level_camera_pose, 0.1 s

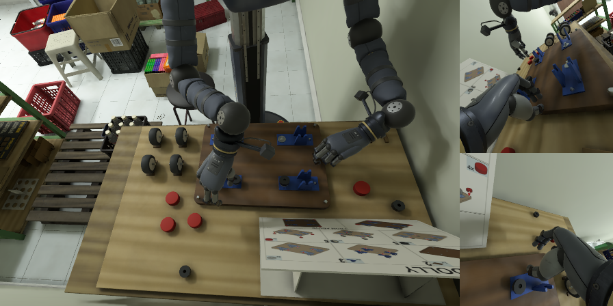R -81 601 231, 2 100 -2, -61 0 -79, 44, tips 14 17 124, 24 77 125, 6 76 125, -10 40 63, -22 40 57. L 213 649 345, -33 94 -11, 89 35 30, 10, tips 16 -35 124, 23 -60 125, 6 -60 125, -10 -40 67, -21 -39 60. Camera 1548, -9 86 50, 99 11 0
R480650308502600498439500421044t500500500i500500500m500500500r500500500l500500500 L553662336467594489589535530010t500500500i500500500m500500500r500500500l500500500

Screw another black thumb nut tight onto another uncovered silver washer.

R473651296505600496442500419044i500501500r500500501l500500502 L554666336468594489589534530034t492523502m500499500
